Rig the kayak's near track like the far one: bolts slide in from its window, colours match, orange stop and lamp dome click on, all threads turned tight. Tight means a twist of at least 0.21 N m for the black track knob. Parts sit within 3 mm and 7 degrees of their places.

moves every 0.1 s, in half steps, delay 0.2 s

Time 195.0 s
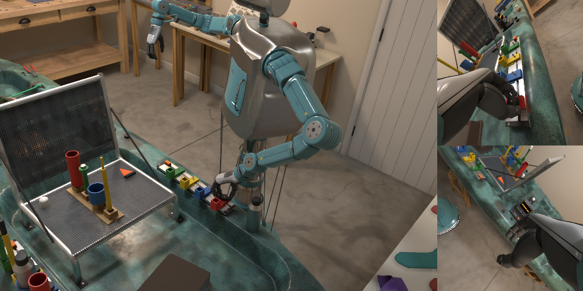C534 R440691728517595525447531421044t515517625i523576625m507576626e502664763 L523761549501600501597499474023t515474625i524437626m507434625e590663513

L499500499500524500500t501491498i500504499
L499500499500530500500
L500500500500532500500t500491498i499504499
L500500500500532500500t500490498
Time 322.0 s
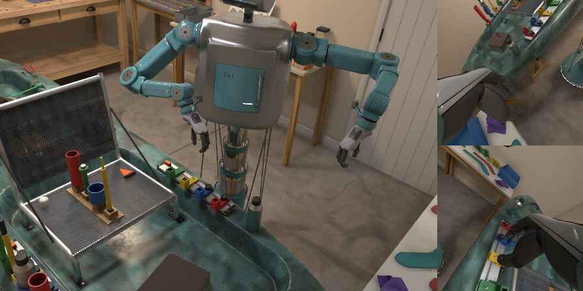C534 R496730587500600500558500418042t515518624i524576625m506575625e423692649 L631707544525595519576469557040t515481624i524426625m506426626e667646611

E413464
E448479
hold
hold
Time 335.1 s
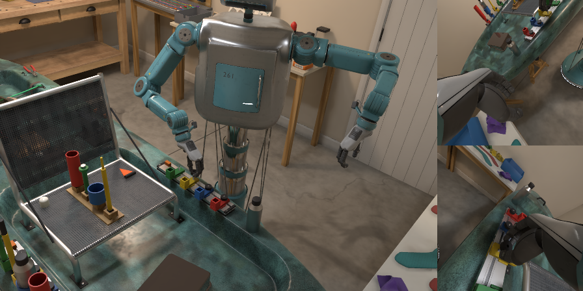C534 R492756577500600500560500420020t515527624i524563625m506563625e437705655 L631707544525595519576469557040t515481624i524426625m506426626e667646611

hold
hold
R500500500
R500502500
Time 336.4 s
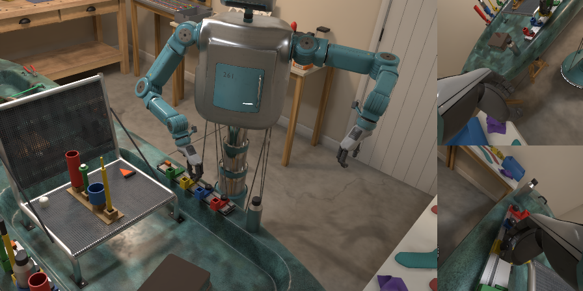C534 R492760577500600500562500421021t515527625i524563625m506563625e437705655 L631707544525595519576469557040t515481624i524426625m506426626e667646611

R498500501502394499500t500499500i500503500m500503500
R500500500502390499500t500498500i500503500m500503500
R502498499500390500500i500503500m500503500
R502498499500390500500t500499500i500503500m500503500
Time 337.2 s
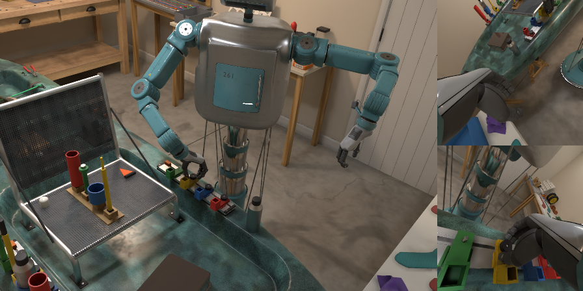C534 R492761577500600499591500542030t515523624i524569625m506569625e441694624 L631707544525595519576469557040t515481624i524426625m506426626e667646611

R500498500501390502500t500506500i500496500m500495500
R500498500501406502500i500496500m500495500
R500500500501480502500t499500500i500495500m500495500
R500502500501562502500t500502499i500499500m500499499
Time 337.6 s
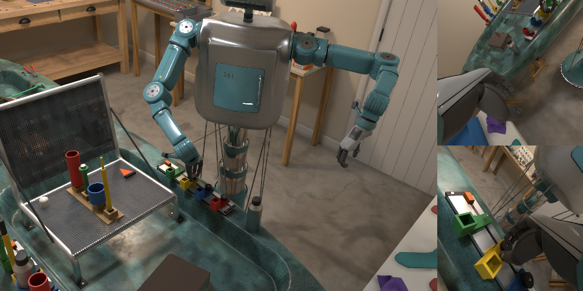C534 R492760577501600500532500595025t515527624i524567625m506566625e455690610 L631707544525595519576469557040t515481624i524426625m506426626e667646611

R500502500498602501500t500508498i499498499m500497498
R500502500498610501500t502514497i499497499m500496498e428522562
R500500500499612498500t502514496i499495498m500494498
R500500500499612498500
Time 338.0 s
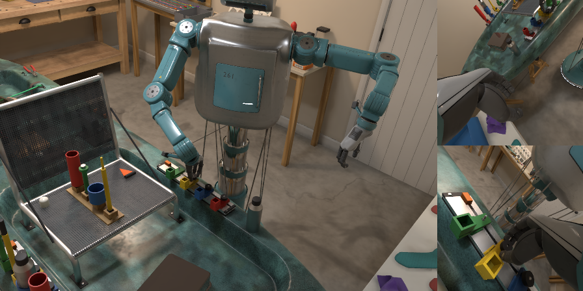C534 R492761577500600500553501585022t514528624i524565625m506564625e452692613 L631707544525595519576469557040t515481624i524426625m506426626e667646611

R500500500499612498500i499494499m500493498
R500500500499612498500i499494499
R500500500499610498500
R500500500499610498500
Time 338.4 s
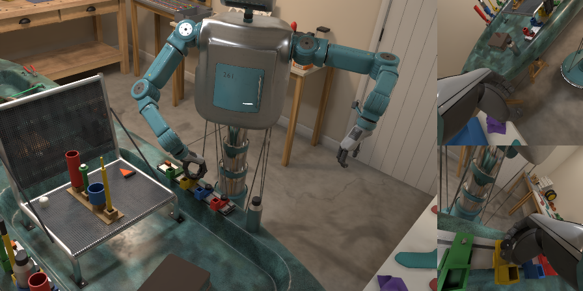C534 R492761577499600500598501519020t515530624i524565625m506564625e438696630 L631707544525595519576469557040t515481624i524426625m506426626e667646611

R502500501499610498500
R502500501498610499500t502510498i499496499m500495498
R504500499498610501500t501503500i500499500m500498500e567562583
R501498498498596501500t500499500i500501500m500501500
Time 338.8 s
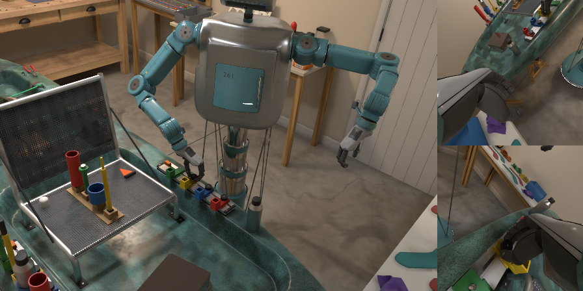C534 R492761577500600501581501441020t514529624i524565625m506564625e433701648 L631707544525595519576469557040t515481624i524426625m506426626e667646611

R500500500498522501500i500502500m500502500
R502502501500438500500t501499500i500503500m500502500
R498502499501398502500t501499500i500503500m500502500
R496500499501390502500t500498500m500502500e448440413
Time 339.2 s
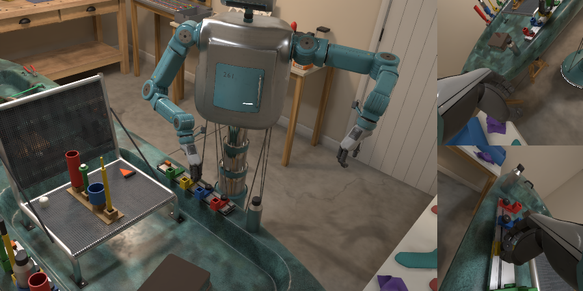C534 R493760577500600500539500408024t514527624i524566625m507566626e442709660 L631707544525595519576469557040t515481624i524426625m506426626e667646611

R498500501500390500500
R502500501502388499500i500501500m500502500
R502498499502388499500
R502498499501388498500
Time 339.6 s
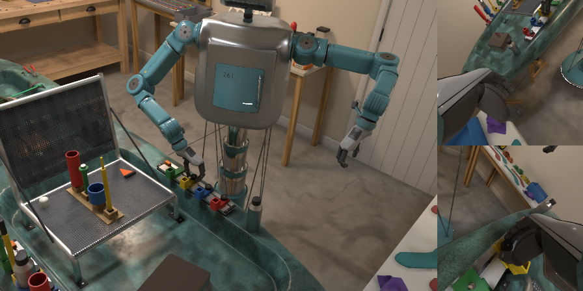C534 R492761577499600500592501461028t515525624i524569625m507568626e431698643 L631707544525595519576469557040t515481624i524426625m506426626e667645611

R502498499500386500500t500499500
R502498501500386500500
R500498500501388502500
R500500500501388502500t501503500i500497500m500496499
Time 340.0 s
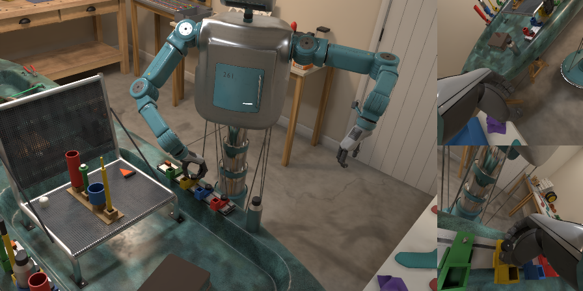C534 R492761577500600499587501550029t514525624i524569625m507569626e443692620 L631707544525595519576469557040t515481624i524426625m506426626e667646611

R500500500501388502500t501505500i500495500m500494499
R500498500502404501500i500495500
R500498500502480501500t500499500i500495500m499500500
R502500501501562502500i500495500m500501500
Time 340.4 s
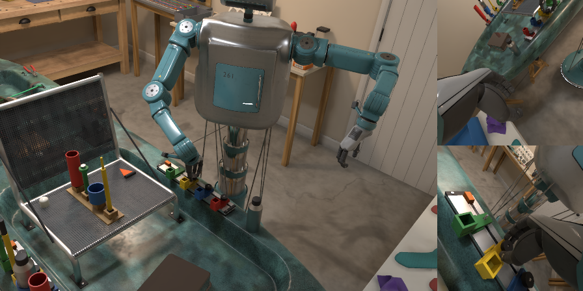C534 R492761577501600499524501597024t516527624i524566625m507566625e457688608 L631707544525595519576469557040t515481624i524426625m506426626e667646611

R501502502500602500500t499504499i500499499m500498499e436518547
R500500500499610498500t500510498i499497499m500496499
R499500498500610500500t501514497i499496498m500493498
R500500500500610500500t502513497i499495498
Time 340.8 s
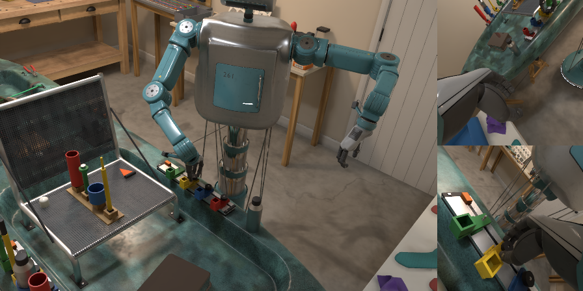C534 R492761577500600500554500584023t515526624i524562625m506566625e451690613 L631707544525595519576469557040t515481624i524426625m506426626e667646611

R500500500499610498500i499494498m500492497
R500500500499610498500t502511498i499495499m499493498
R499500498500608500500t502512497i499494499
R499500498500606500500
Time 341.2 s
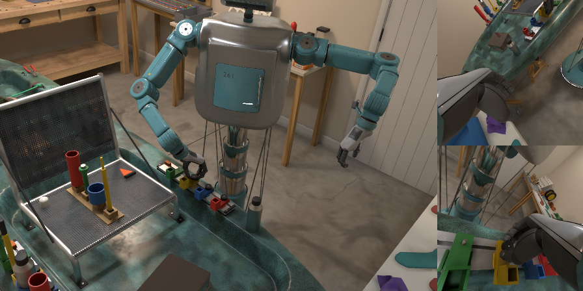C534 R492761577499600500600501508020t515529624i524562625m507566625e434696634 L631707544525595519576469557040t515481624i524426625m506426626e667645611

R499500498499606498500
R500500500499604498500
R499500498500606500500
R498500499498606501500
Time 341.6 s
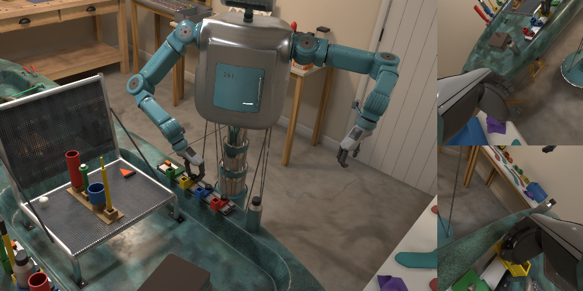C534 R492761577500600500576500436020t515529624i524563625m506565625e433701650 L631707544525595519576469557040t515481624i524426625m506426626e667645611

R496498499498576501500
R496498499498534501500
Rt501508498i499495498m500494498
hold
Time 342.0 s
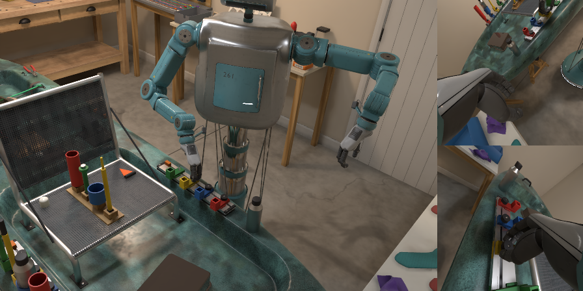C534 R492761577501600500527500404020t515529624i524563626m506565626e444710660 L631707544525595519576469557040t515481624i524426625m506426626e667646611

Rt500508498i499496499m500495498
R499500498501496502500t500504499i499498499m500498499
R499500498501490502500t499500500i500500501m500501500
R499500498501456502500t500499500i500501500
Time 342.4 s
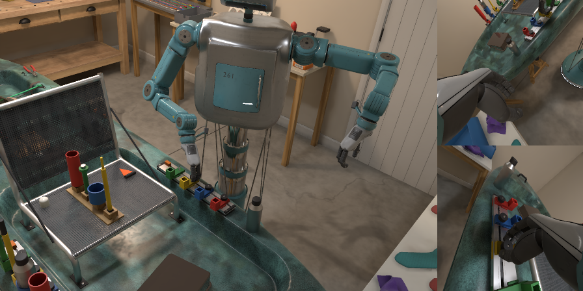C534 R492761577500600499523499403020t516528624i524563625m506565625e445711661 L631707544525595519576469557040t515481624i524426625m506426626e667645611

R500500500501416502500t500499500i500502500m500502500
R498502501502396499500t500498500i500503500m500503500e424434424
R498502501502394499500t499497500i500504500m500504500
R498500501502394499500m500502500
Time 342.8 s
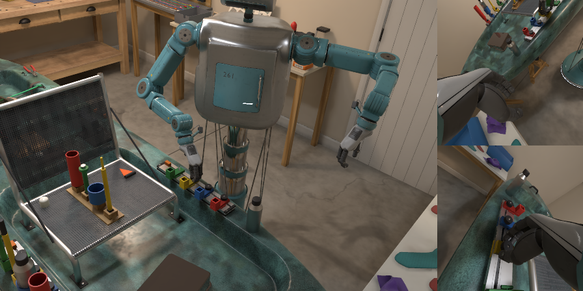C534 R492761577499600499560500420024t516526625i524565626m506567626e433702651 L631707544525595519576469557040t515481624i524426625m506426626e667646611

R498498501502392499500i500503500
R499498498501390498500
R499498498501388498500
R502498499500388500500
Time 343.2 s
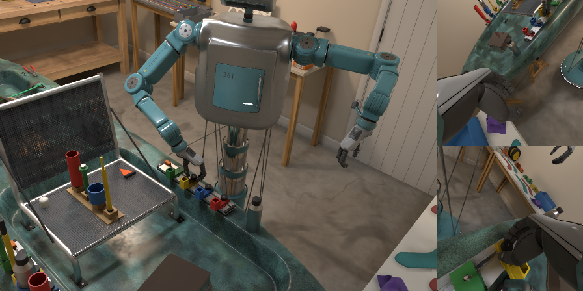C534 R492761577499600500599501486030t516524625i524569626m506570626e432694633 L631707544525595519576469557040t515481624i524426625m506426626e667646611

R502498499500388500500i499500500
R500498500502390499500
R500498500502390501500t500502500i500497500m501498500
R500498500501388502500t500506500i500494500m501494500
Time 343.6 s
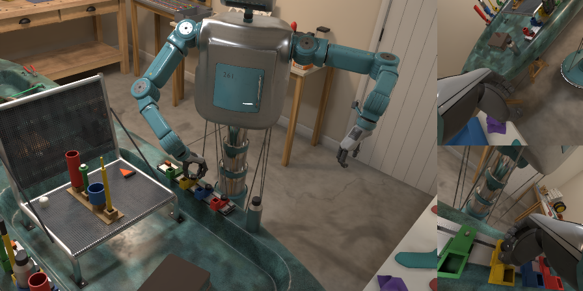C534 R492761577500600499584501554031t516524625i524570626m506570626e442692620 L631707544525595519576469557040t515481624i524426625m506426626e667646611

R498498501501392502500i500494500
R498498499500454500500t499503500i500493500m500494500
R500498500502542499500t499500499i500493499m500499499
R498500501500594500500t500505499i500497499m499498499
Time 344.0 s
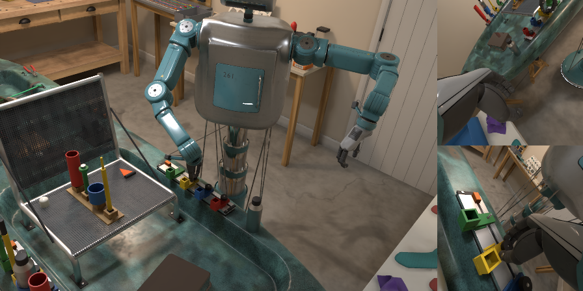C534 R492761577500600499519501598023t516527625i524565626m507565626e456688608 L631707544525595519576469557040t515481624i524426625m506426626e667646611

R498500501500608500500t501512497i499497498m499496498e428518554
R500500500500610500500t503517496i499496498m499493498
R502500499499612498500i499494498m500493497
R499500498499612498500
